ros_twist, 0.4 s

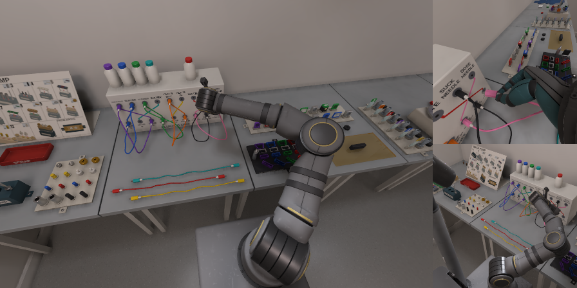R 594 42 191, 67 26 -69, 8 -96 -28, 0, tips 13 31 105, 14 46 106, 6 37 54. Base. Head -10 51. Camera 15 145 675, 62 -11 -78, -17 -98 0

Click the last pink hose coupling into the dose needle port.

twist: {linear: {x: 0.084, y: -0.020, z: -0.029}, angular: {x: -0.19, y: -0.22, z: -0.53}}
gripper: {position: 0.000}
thumb: {thumb_x: 0.000, thumb_y: 0.000, thumb_z: 0.000}
index: {index_x: 0.000, index_y: 0.000, index_z: 0.000}
middle: {middle_x: 0.000, middle_y: 0.000, middle_z: 0.000}
cmd_vel: {linear: {x: 0.000, y: 0.000}, angular: {z: 0.000}}
head: {pan: 0.00, tilt: 0.00}
